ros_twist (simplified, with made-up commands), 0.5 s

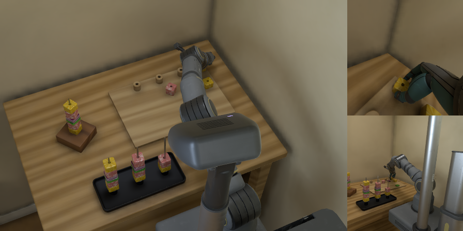R 671 -207 31, 37 6 -93, 16 -99 0, 17, tips 12 18 104, 13 59 105, 6 36 60. Base. Camera -440 434 1368, 56 -27 -79, -41 -91 2

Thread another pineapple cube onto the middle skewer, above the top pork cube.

twist: {linear: {x: -0.003, y: 0.004, z: 0.192}, angular: {x: 0.00, y: 0.00, z: 0.16}}
gripper: {position: 0.001}
thumb: {thumb_x: 0.000, thumb_y: 0.000, thumb_z: 0.000}
index: {index_x: 0.000, index_y: 0.000, index_z: 0.000}
middle: {middle_x: 0.000, middle_y: 0.000, middle_z: -0.006}
cmd_vel: {linear: {x: 0.000, y: 0.000}, angular: {z: 0.000}}
